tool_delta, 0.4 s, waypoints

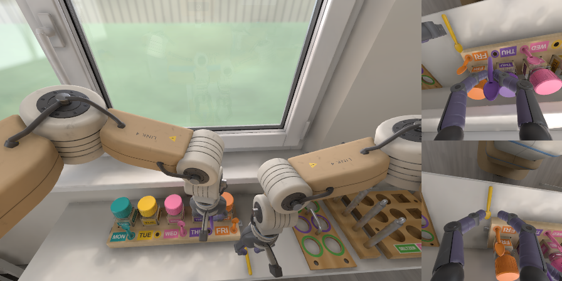R 116 556 196, -4 100 5, -99 -4 -16, 21, tips 0 -19 146, 0 19 146. L -2 504 266, 5 98 19, -100 3 8, 6, tips 0 9 145, 0 -13 146. Base. Camera 653, 0 61 79, 100 0 0

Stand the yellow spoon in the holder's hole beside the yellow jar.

R504492542505506511499t500500500i500499500 L500508537494496504494t500485493i500523489 B500500500
